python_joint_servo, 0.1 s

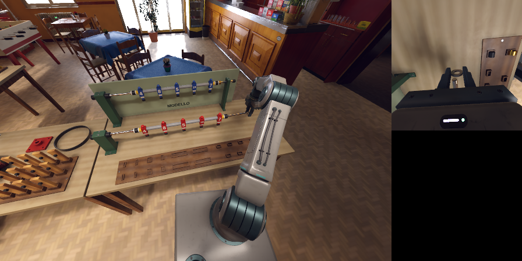R joints 31 55 11 63 -10 63 62, 653 -286 145, -1 1 -100, -99 -13 1, 28. Torso joints 537. Base. Camera 2 143 764, 65 -6 -76, -9 -100 0
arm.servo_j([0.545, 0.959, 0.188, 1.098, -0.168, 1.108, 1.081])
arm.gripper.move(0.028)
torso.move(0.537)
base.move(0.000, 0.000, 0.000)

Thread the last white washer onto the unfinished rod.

arm.servo_j([0.534, 0.975, 0.186, 1.066, -0.168, 1.118, 1.086])
arm.gripper.move(0.000)
